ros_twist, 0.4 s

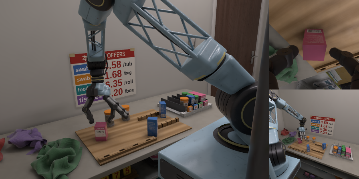R 646 155 106, -18 11 -98, -62 -78 3, 63, tips 0 -44 176, 30 125 157, 0 42 178, -30 125 157. Camera -156 552 499, 76 -58 -28, -62 -79 -4

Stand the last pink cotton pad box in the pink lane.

twist: {linear: {x: 0.002, y: 0.000, z: -0.037}, angular: {x: 0.00, y: 0.00, z: 0.00}}
gripper: {position: 0.064}
thumb: {thumb_x: 0.000, thumb_y: 0.000, thumb_z: 0.000}
index: {index_x: 0.000, index_y: 0.000, index_z: 0.000}
middle: {middle_x: 0.000, middle_y: 0.000, middle_z: 0.000}
ring: {ring_x: 0.000, ring_y: 0.000, ring_z: 0.000}
